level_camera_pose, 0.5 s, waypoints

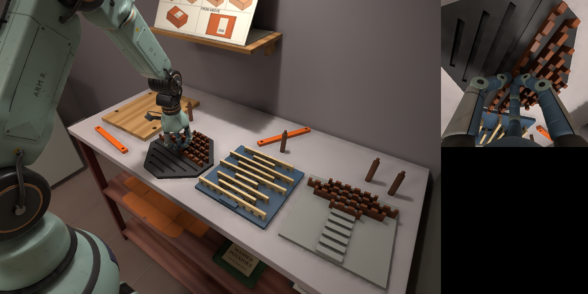R -157 564 712, 4 100 6, 67 -7 73, 3, tips 0 -13 146, 5 4 146, -7 4 145. Camera 1455, -2 63 78, 100 3 0
R461641428504600506567493573003t500500500i500500500m500500500

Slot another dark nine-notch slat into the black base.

R461642429500600502568499574000t500509496i490492493m509494494
